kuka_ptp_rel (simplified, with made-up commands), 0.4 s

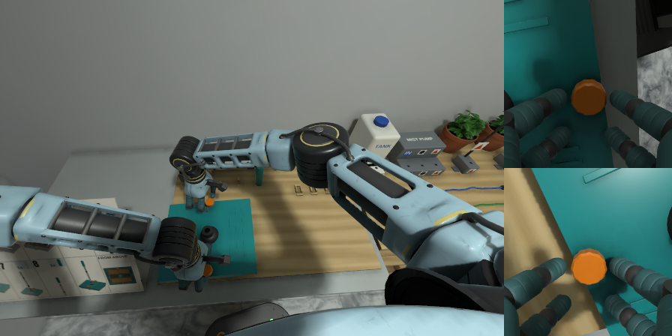R joints 75 -1 -102 59 -98 73 95, 489 42 86, 0 0 -100, -85 52 0, 35, tips 18 -25 131, 19 26 131, -19 23 130, -19 -23 131. L joints 91 26 -127 125 -113 61 -95, 287 80 86, 0 0 -100, -94 34 0, 34, tips 18 25 131, 19 -25 131, -19 -23 131, -19 23 131. Torso joints 793. Base. Camera 127 -18 686, 59 -16 -79, -26 -97 0

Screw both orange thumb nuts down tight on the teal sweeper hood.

R: PTP_REL {A1 1.20, A2 1.91, A3 -1.83, A4 5.48, A5 0.50, A6 -1.14, A7 -43.72}
R: SET_middle({middle_x 0.0, middle_y 1.1, middle_z 0.3})
R: SET_ring({ring_x 0.0, ring_y -0.9, ring_z 0.1})
L: PTP_REL {A1 -7.27, A2 2.79, A3 5.75, A4 1.64, A5 -3.95, A6 6.52, A7 46.88}
L: GRIP(33.7)
